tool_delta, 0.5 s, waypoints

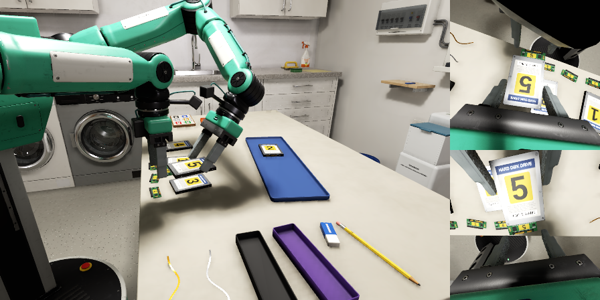R -153 259 542, -2 100 -2, 45 -1 -89, 63. L -63 263 581, -55 78 -29, -46 1 89, 69. Camera 1163, 0 38 93, 100 0 0

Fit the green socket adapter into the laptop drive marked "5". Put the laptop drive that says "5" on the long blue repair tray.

R471501484500500500500 L434518462522500472490
